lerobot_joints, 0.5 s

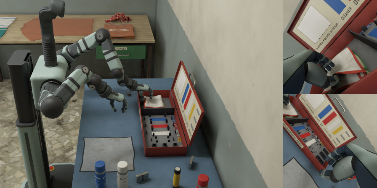R joints 158 69 63 137 79 -6 -27, 404 -267 231, 9 1 -100, 99 9 9, 23, tips 12 21 105, 17 57 105, 3 57 105, -11 57 102. L joints 128 -3 29 107 42 33 22, 588 104 59, 35 4 -94, -93 -13 -35, 23, tips 13 -22 104, 17 -57 105, 3 -57 105, -11 -57 102. Torso joints 661. Base. Camera 382 -1614 1132, 8 85 -52, 100 -8 3
{"right_j1.pos": 158.4, "right_j2.pos": 68.7, "right_j3.pos": 63.3, "right_j4.pos": 137.0, "right_j5.pos": 78.6, "right_j6.pos": -6.3, "right_j7.pos": -26.9, "right_grip.pos": 28, "right_thumb_x.pos": 12.3, "right_thumb_y.pos": 21.5, "right_thumb_z.pos": 104.5, "right_index_x.pos": 17.5, "right_index_y.pos": 56.9, "right_index_z.pos": 105.4, "right_middle_x.pos": 3.1, "right_middle_y.pos": 56.8, "right_middle_z.pos": 105.0, "right_ring_x.pos": -10.7, "right_ring_y.pos": 57.1, "right_ring_z.pos": 101.8, "left_j1.pos": 127.7, "left_j2.pos": -3.0, "left_j3.pos": 28.7, "left_j4.pos": 107.2, "left_j5.pos": 41.7, "left_j6.pos": 32.6, "left_j7.pos": 22.2, "left_grip.pos": 29, "left_thumb_x.pos": 12.9, "left_thumb_y.pos": -21.6, "left_thumb_z.pos": 104.4, "left_index_x.pos": 17.4, "left_index_y.pos": -57.5, "left_index_z.pos": 105.1, "left_middle_x.pos": 2.9, "left_middle_y.pos": -57.1, "left_middle_z.pos": 105.2, "left_ring_x.pos": -10.7, "left_ring_y.pos": -56.7, "left_ring_z.pos": 102.4, "t1.pos": 660.8, "forward.pos": 0.0, "left.pos": 0.0, "turn_left.pos": 0.0}

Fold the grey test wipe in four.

{"right_j1.pos": 158.4, "right_j2.pos": 68.7, "right_j3.pos": 63.3, "right_j4.pos": 137.0, "right_j5.pos": 78.6, "right_j6.pos": -6.3, "right_j7.pos": -26.9, "right_grip.pos": 28, "right_thumb_x.pos": 12.2, "right_thumb_y.pos": 21.6, "right_thumb_z.pos": 104.5, "right_index_x.pos": 18.0, "right_index_y.pos": 57.3, "right_index_z.pos": 105.3, "right_middle_x.pos": 3.2, "right_middle_y.pos": 57.3, "right_middle_z.pos": 104.8, "right_ring_x.pos": -10.7, "right_ring_y.pos": 57.1, "right_ring_z.pos": 101.7, "left_j1.pos": 128.5, "left_j2.pos": -3.0, "left_j3.pos": 29.1, "left_j4.pos": 108.9, "left_j5.pos": 42.6, "left_j6.pos": 33.2, "left_j7.pos": 23.4, "left_grip.pos": 27, "left_thumb_x.pos": 13.0, "left_thumb_y.pos": -22.4, "left_thumb_z.pos": 104.4, "left_index_x.pos": 17.3, "left_index_y.pos": -56.2, "left_index_z.pos": 104.9, "left_middle_x.pos": 2.9, "left_middle_y.pos": -57.2, "left_middle_z.pos": 105.2, "left_ring_x.pos": -10.7, "left_ring_y.pos": -57.0, "left_ring_z.pos": 102.3, "t1.pos": 660.8, "forward.pos": -0.2, "left.pos": 0.1, "turn_left.pos": 0.0}
